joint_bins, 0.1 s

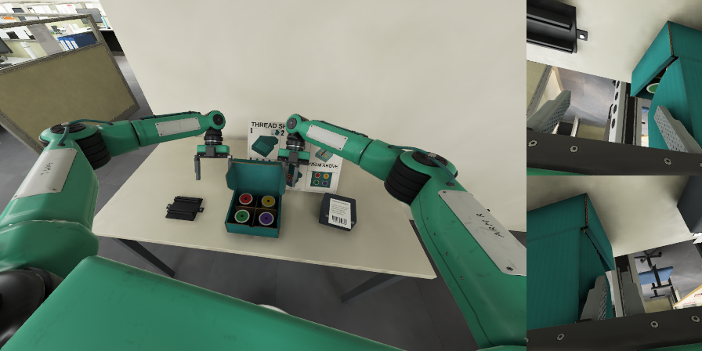R joints 83 2 -94 54 119 -108 55, 575 31 160, -66 -2 -75, 2 -100 1, 20. L joints 85 48 -98 82 119 -107 49, 534 315 160, -65 -15 -74, 22 -97 0, 110. Torso joints 659. Base. Head 14 46. Camera 135 22 650, 67 17 -72, 24 -97 0

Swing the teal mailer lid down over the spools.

131 132 125 140 127 138 133 47 129 131 129 137 123 135 132 255 127 128 128 128 128 128
